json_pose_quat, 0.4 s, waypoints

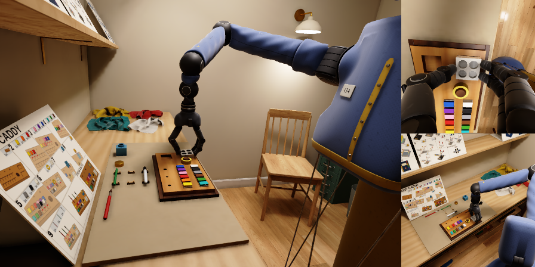R 651 -290 867, -3 -5 -100, -99 -14 4, 49, tips 0 -36 176, 15 35 178, -15 35 178. Base. Camera 740 645 1237, -15 -94 -30, -99 13 8
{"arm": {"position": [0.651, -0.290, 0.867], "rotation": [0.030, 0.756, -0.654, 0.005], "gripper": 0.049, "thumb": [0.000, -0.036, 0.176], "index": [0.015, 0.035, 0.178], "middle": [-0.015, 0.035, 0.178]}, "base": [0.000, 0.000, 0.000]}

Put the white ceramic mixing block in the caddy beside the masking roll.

{"arm": {"position": [0.653, -0.289, 0.864], "rotation": [0.014, 0.756, -0.654, 0.005], "gripper": 0.034, "thumb": [0.000, -0.024, 0.173], "index": [0.015, 0.025, 0.176], "middle": [-0.015, 0.025, 0.176]}}
